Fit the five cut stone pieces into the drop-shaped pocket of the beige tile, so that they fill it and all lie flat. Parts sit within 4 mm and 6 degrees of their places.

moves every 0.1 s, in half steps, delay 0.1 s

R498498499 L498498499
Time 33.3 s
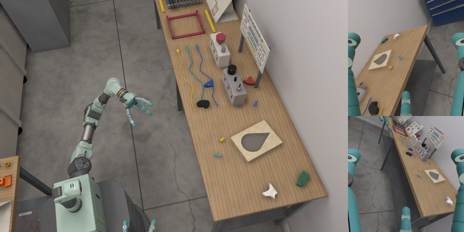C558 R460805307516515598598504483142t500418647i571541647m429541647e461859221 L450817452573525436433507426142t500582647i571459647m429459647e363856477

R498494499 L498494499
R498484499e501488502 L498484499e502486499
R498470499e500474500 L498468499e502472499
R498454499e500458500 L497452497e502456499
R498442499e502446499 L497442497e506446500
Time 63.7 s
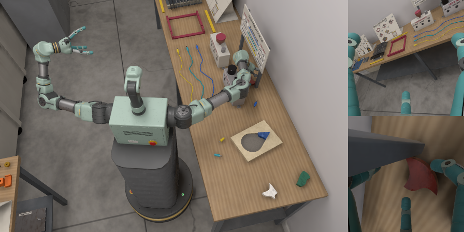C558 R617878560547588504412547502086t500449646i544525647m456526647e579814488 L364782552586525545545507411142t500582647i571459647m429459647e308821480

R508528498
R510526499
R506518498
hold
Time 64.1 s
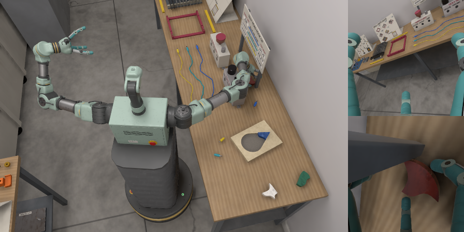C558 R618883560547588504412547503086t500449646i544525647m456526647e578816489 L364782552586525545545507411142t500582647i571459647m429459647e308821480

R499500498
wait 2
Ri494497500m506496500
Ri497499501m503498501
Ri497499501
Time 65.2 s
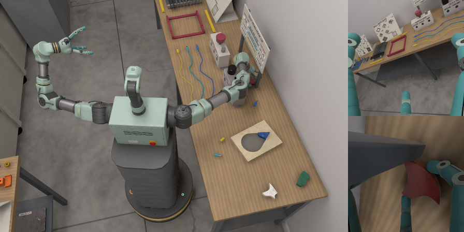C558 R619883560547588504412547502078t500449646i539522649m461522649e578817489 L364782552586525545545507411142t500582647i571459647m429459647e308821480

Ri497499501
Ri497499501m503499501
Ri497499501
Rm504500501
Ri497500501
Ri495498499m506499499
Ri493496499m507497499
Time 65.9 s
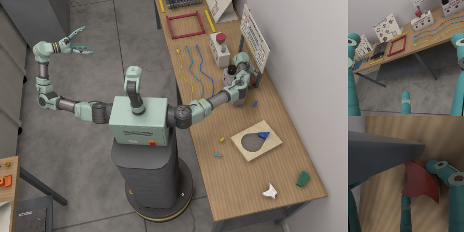C558 R618883560547588504412547503077t500449646i538522650m462522650e578817489 L363782552586525545545507411142t500582647i571459647m429459647e308821480

hold
Ri493498499
hold
hold
Ri493500499
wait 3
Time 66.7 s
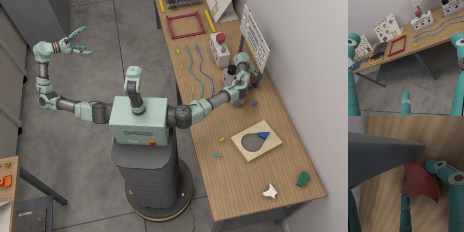C558 R619883560547588504412547502075t500449646i538520650m462520650e578817489 L364782552586525545545507411142t500582647i571459647m429459647e308821480

R494490508
R488482518501500502500
R483476530
R481472534501500504500
R477470537501498504500
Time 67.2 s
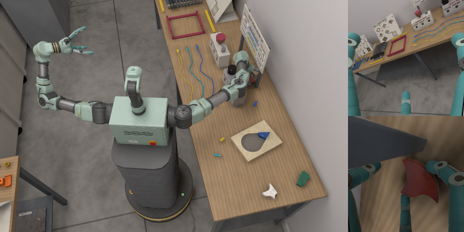C558 R617882563546589504411546503076t500449646i538521650m462520650e577816492 L364782552586525545545507411142t500582647i571459647m429459647e308821480

R476470540
R474472540501494502500
R474472542501492502500
R471474543500484500500
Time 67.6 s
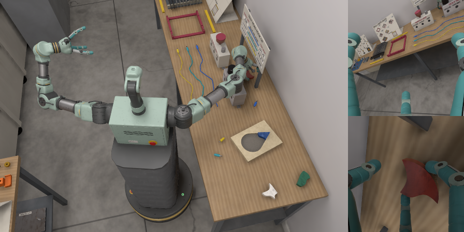C558 R613877571544590506410544501076t500449646i538521650m462520650e571814500 L364782552586525545545507411142t500582647i571459647m429459647e308821480

R467474546498478499500
R463476548495466495500
R459478547490456494500
R459480538485444492500
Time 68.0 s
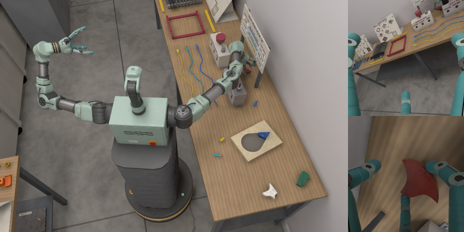C558 R608873580544589510412545487076t500449646i538521650m462520650e566813505 L364782552586525545545507411142t500582647i571459647m429459647e308821480

R459480532480436489500
R459476524478430487500
R456468521478430487500
R452460515480436489500
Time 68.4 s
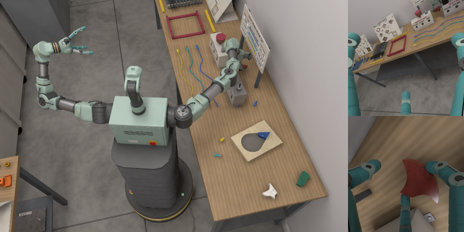C558 R600870586544588517427546450076t500449646i537521650m462520650e565810506 L364782552586525545545507411142t500582647i571459647m429459647e308821480

R447452513483444492500
R444446507488456495500
R442444502491466498500
R440444494496474499500
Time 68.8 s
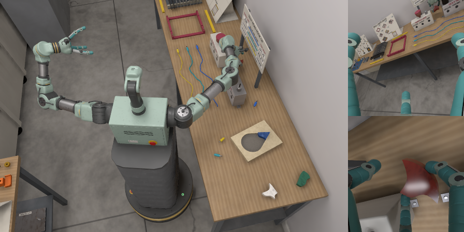C558 R593864589543588522448544427076t500449646i537521650m462520650e566806505 L364782552586525545545507411142t500582647i571459647m429459647e308821480

R439446490496480501500
R436446485499486502500
R433448483499492504500
R432452479501496504500
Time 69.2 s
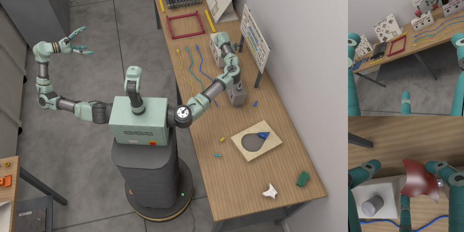C558 R582855588540588526458542419076t500449646i537522650m462520650e568800502 L364782552586525545545507411142t500582647i571459647m429459647e308821480

R431456476504498505500
R427458468506500507500
R418460460507502509500
R407460451509504510500
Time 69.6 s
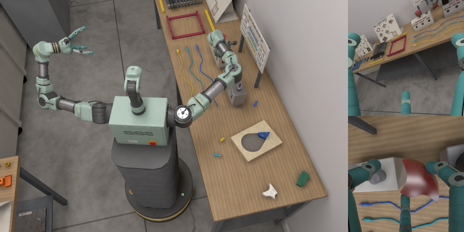C558 R568846584536589529459543420076t500449646i537522650m462520650e570795499 L363782552586525545545507411142t500582647i571459647m429459647e308821480

R397464444510506512500
R397468442512510513500
R401474444512510513500
R421480454510510512500
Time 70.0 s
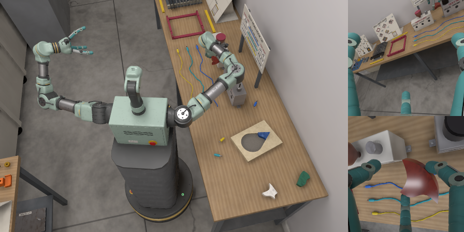C558 R551841575532589533453545425076t500449646i537522650m462520650e572792497 L363782552586525545545507411142t500582647i571459647m429459647e308821480

R443484466507506509500
R469490479504504505500
hold
hold
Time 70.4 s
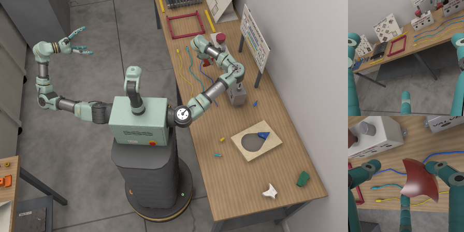C558 R541839570530589536448546428076t500449646i537522650m462520650e571791497 L363782552586525545545507411142t500582647i571459647m429459647e308821480

R501498498
hold
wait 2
B497499500
B489497501
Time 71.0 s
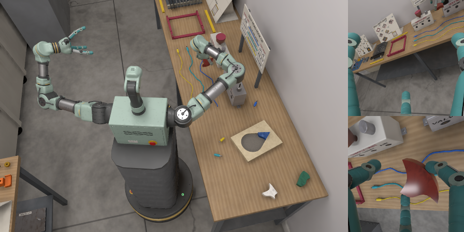C558 R541839570529589536448546428076t500449646i537522650m462520650e571791497 L363782552586525545545507411142t500582647i571459647m429459647e308821480

B477493502
B464490503
B453486503
B444484504
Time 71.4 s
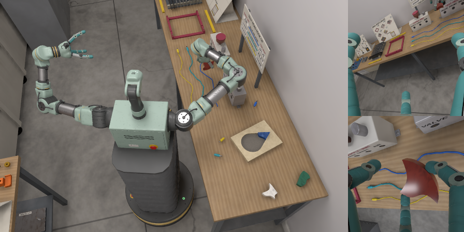C558 R542839561529589536448546428076t500449646i537522650m462520650e573791489 L365783542586525545545506411142t500582647i571459647m429459647e310821471

B438482505
B435481505
B435480505
B437481505
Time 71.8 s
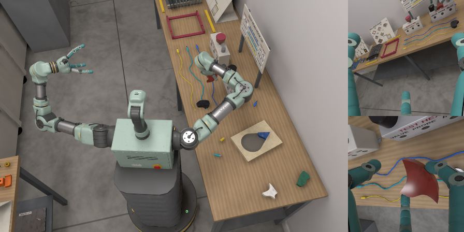C558 R546838535529589536449546428076t500449646i537522650m462520650e578791466 L369782513585525547547507412142t500582647i571459647m429459647e315821445

B441483505
B448485504
B457488503
B468491502
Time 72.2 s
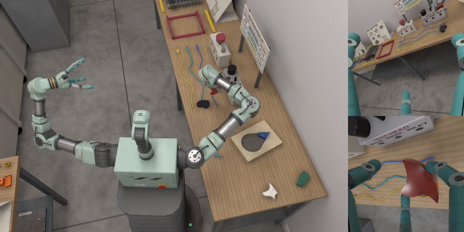C558 R550838512528589537450546427076t500449646i537522650m462520650e582792443 L374782489584525548548507412142t500582647i571459647m429459647e320822419

B481495502
hold
hold
hold
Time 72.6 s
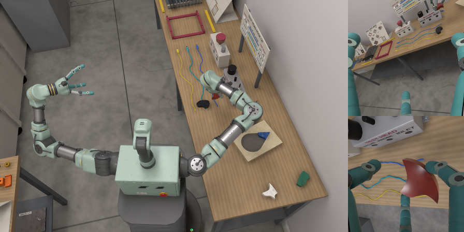C558 R551839507528589537450546427076t500449646i537522650m462520650e584792435 L375783483584525548548507413142t500582647i571459647m429459647e322822410

hold
hold
hold
hold
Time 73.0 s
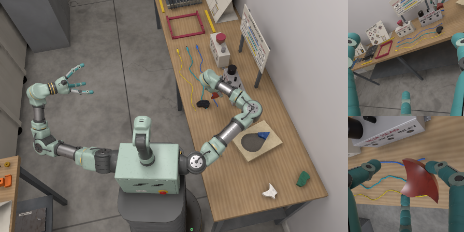C558 R551839507528589537450546427076t500449646i537522650m462520650e584791435 L374782482584525548548507413142t500582647i571459647m429459647e322821409

hold
hold
hold
hold
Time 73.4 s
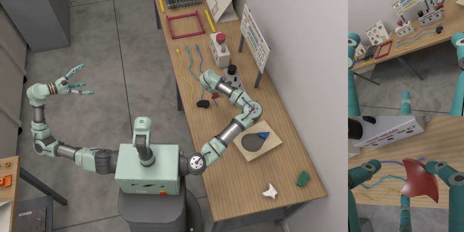C558 R551839507528589537450546427076t500449646i537522650m462520650e584792435 L375783483584525548548507413142t500582647i571459647m429459647e322821409

hold
R514514484501500502500
R527536470
R549570451499500504500
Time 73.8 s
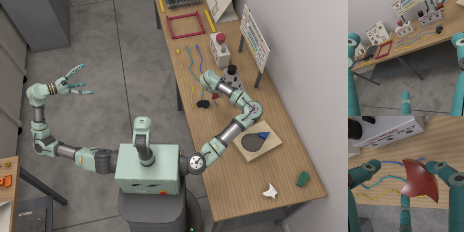C558 R553841505527589537450546427076t500449646i537522650m462520650e586793433 L374782483584525548548507413142t500582647i571459647m429459647e322821409

R565590436500500506500
R577606425500500508500
R577608420502500508500
R569602427502500508500
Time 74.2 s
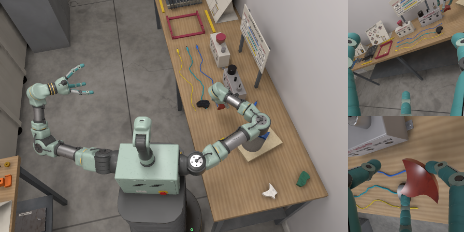C558 R564858494524590537448544427076t500449646i537522650m462520650e597804419 L375782483584525548548507413142t500582647i571459647m429459647e322821409

R559594436500500506500
R547580452499500504500
R533570464499500504500
R519556478
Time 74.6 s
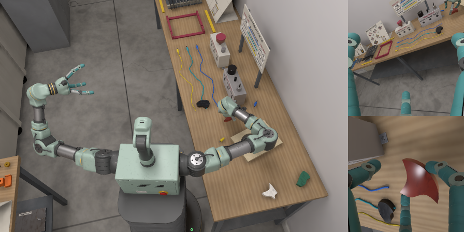C558 R572872485521590537447543427076t500449646i537522650m462520650e602810409 L375782483584525548548507413142t500582647i571459647m429459647e322821409

R509546487
R503538495
R501534496
R499522498
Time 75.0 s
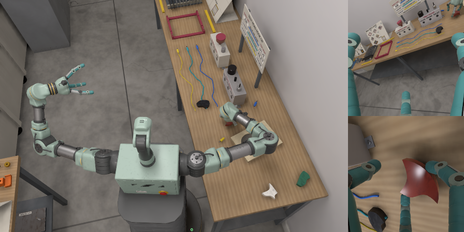C558 R574881484520591537446542427076t500449646i537522650m462520650e603813405 L375782483584525548548507413142t500582647i571459647m429459647e322821409

hold
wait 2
Ri495499499m505499499
Ri498500500m502500500
Rt500499500i501500500m499500500
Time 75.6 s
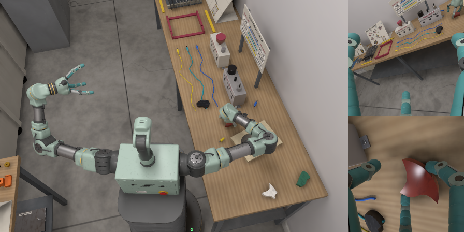C558 R574883483521591537446542427076t500449646i538522650m462520650e603814406 L375782483584525548548507413142t500582647i571459647m429459647e322821409

Rt500497500i502501500m498501500
Rt500496500i503502500m497502500
Rt500495500i504503499m496503499
Rt500490500i513508497m488508497
Rt500494500i509506497m491507497
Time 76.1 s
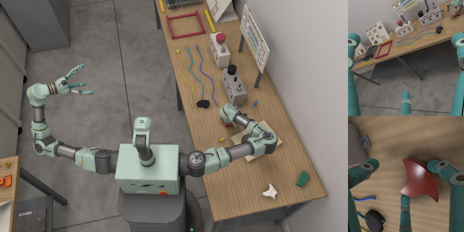C558 R574883483520591537446542427086t500444646i542524649m458523650e603814406 L375782483584525548548507413142t500582647i571459647m429459647e322821409

Rt500499500i505503498m495504498
Rt500504500
Rt500506500m501500499
Ri499499499
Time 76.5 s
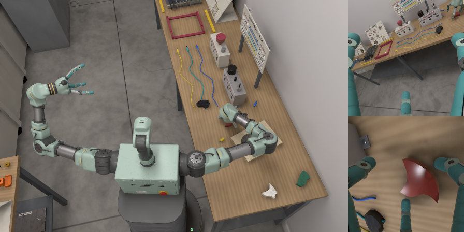C558 R574883483520591537446542427098t500442647i549528647m451528647e603814406 L375782483584525548548507413142t500582647i571459647m429459647e322821409

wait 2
R499494496
R497478490502500499500
R495458483
R502440470502508499500
R514434454504516501500
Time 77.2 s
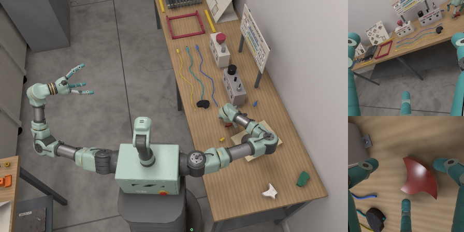C558 R574881482521590538447543427095t500445647i548528646m452528646e603813405 L375782483584525548548507413142t500582647i571459647m429459647e322822409

R538438435507532502500
R563448420511544503500
R584458406516558504500
R598466398520566505500
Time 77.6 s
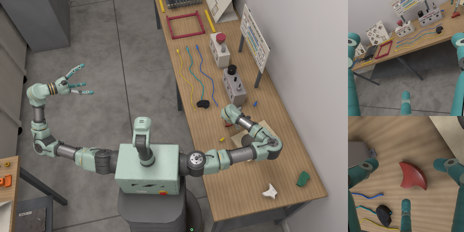C558 R579870473526589537436545438095t500445647i548528646m452528646e606810395 L375782483584525548548507413142t500582647i571459647m429459647e322821409

R607472391522570504500
R610476388522570506500e500498365 Le501498504
R612480388523568508500e490500366
R612484388522568511500e481508366
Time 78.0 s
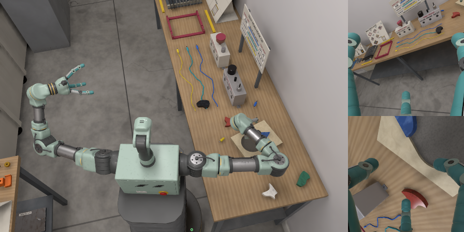C558 R597865455538585536416548474095t500445647i548528646m452528646e608809372 L375782483584525548548507413142t500582647i571459647m429459647e322821409

R614488387518568512500e476510378
R614490387516566512500
R614496387513564515500
R614502387511564518500
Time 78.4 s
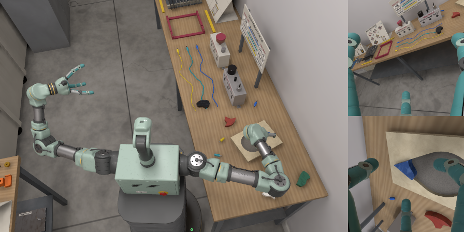C558 R619863433546585528411542519095t500445647i548528646m452528646e602811346 L375782483584525548548507413142t500582647i571459647m429459647e322821409

R616506389509562525500e473516433
R616512389508562529500e479516454
R616518389504560536500e486518473
R613524390501558541500
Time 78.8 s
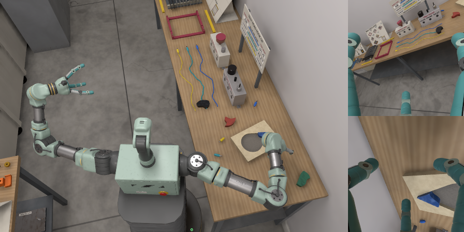C558 R636864416542589517418529549095t500445647i548528646m452528646e599813337 L375783483584525548548507413142t500582647i571459647m429459647e322822410

R605530398500552544500
R597534407498546544500
R586534420495540541500
R576534429493536535500
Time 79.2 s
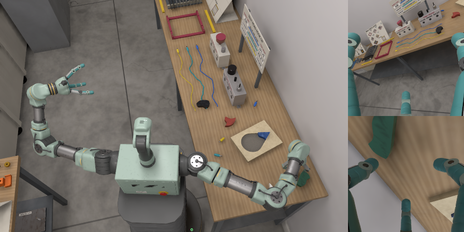C558 R656870397518598506435507576095t500445647i548528646m452528646e600813341 L375782483584525548548507413142t500582647i571459647m429459647e322821409

R566536438492532531500
R549540451494524522500
R529546469496516514500
R512538484e503518524
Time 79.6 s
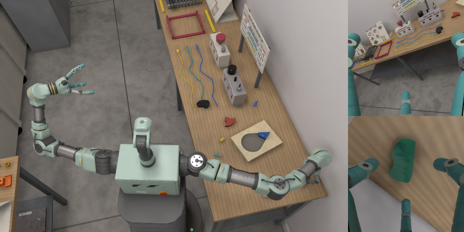C558 R666877388502600501448500585095t500445647i548528646m452528646e604812351 L375782483584525548548507413142t500582647i571459647m429459647e322821409

hold
R501504496
hold
hold
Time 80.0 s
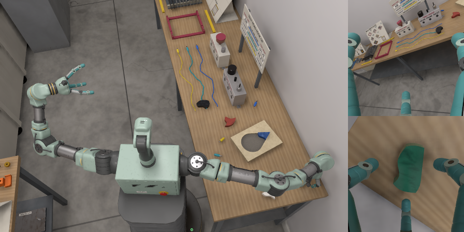C558 R667882386500600500451500587095t500445647i548528646m452528646e605814355 L375782483584525548548507413142t500582647i571459647m429459647e322821409

R500504508500498500500i498499500m502499500
R500512515t500503500i495497500m504497500
R500518515499496498500m505497500
R500520508t500503500i495497500m504497500
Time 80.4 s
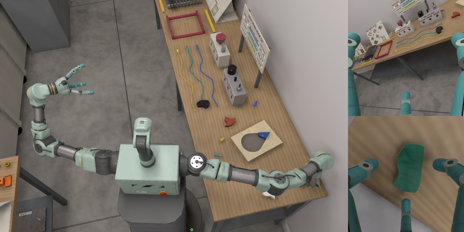C558 R667883387499600500450500586090t500446647i545526646m454527646e605815357 L375782483584525548548507413142t500582647i571459647m429459647e322821409

R498514501t500503500i495497500m504497500
Rt500505500m504497500
Rt500505500i496498500m505498500
Rt500505500i496498500m505498500
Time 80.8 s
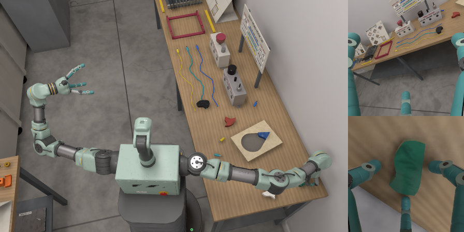C558 R667886388500600500449500586079t500451647i540523646m459523646e605815357 L375782483584525548548507413142t500582647i571459647m429459647e322821409

Rt500505500i496498500m504498500
Rt500505500i496498500m504497500
Rt500505500i496498500m504497500
Rt500505500i496498500m504498500
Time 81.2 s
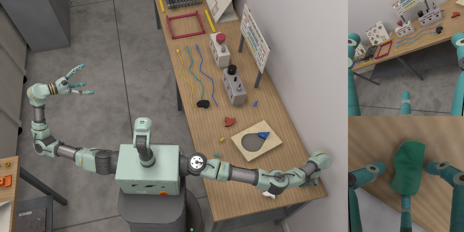C558 R667886388500600500449500586069t500456647i536521646m463521646e605815357 L375782483584525548548507413142t500582647i571459647m429459647e322821409

Rt500505500i496498500m504498500
Rt500505500i496498500m504498500
Rt500505500i496498500m504498500
Rt500505500i496498500m500501500
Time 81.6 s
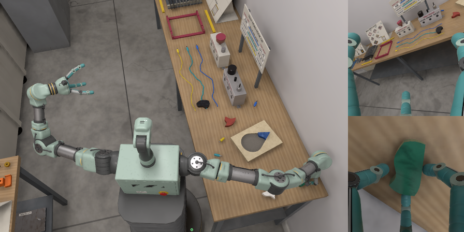C558 R667886388500600500449500586057t500463647i531518646m467519647e605815357 L375782483584525548548507413142t500582647i571459647m429459647e322821409

Rt500505500i496497500m499501500
Rt500505500i501500500
Rt500505500
Rt500505500
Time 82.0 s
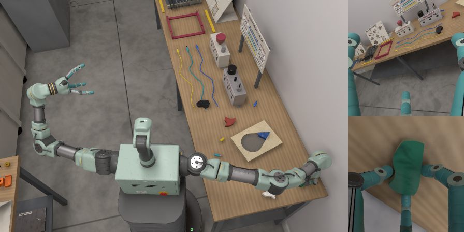C558 R667886388500600500449500586053t500470647i530517647m467519647e605815357 L375782483584525548548507413142t500582647i571459647m429459647e322821409

Rt500505500
Rt500505500
Rt500501500i498499500m502499500
Rt500504498i493496498m507496498
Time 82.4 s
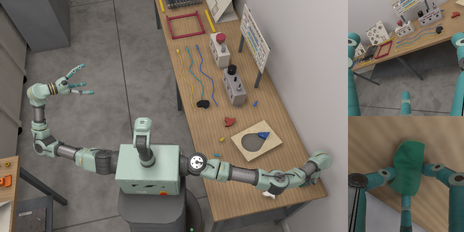C558 R667886388500600500449500586050t500474647i531518646m467519647e605815357 L375782483584525548548507413142t500582647i571459647m429459647e322821409

Rt500507497i488493497m512493497
Rt500509496i487492496m513493496
R499496498m511493497
hold
Ri489493496
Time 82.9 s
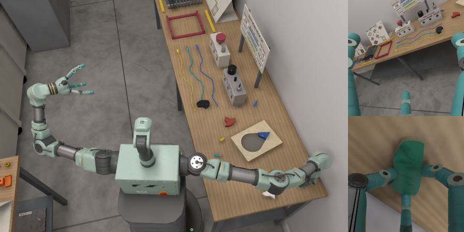C558 R668886388500600500449500586046t500475646i529517646m469518646e605815357 L375782483584525548548507413142t500582647i571459647m429459647e322821409

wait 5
R498494499
Ri490492496
hold
hold
R498474499
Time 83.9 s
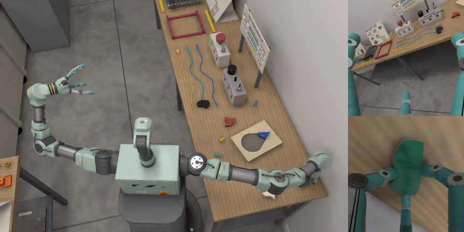C558 R668886388500600500449500586046t500475646i529516646m470517646e605815357 L375782483584525548548507413142t500582647i571459647m429459647e322821409

R496452499500498500500
R486434508500482500500
R472432518500462500500
R456446535500436500500
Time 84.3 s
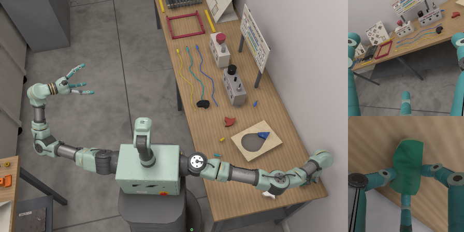C558 R667880388500600500447500585046t500475646i529516646m470517646e605813355 L375782483584525548548507413142t500582647i571459647m429459647e322821409

R444464545500420500500e494488477
R437482551500410500500e495496481
R435492551501406502500e496496487
R435494551501404502500e498494492
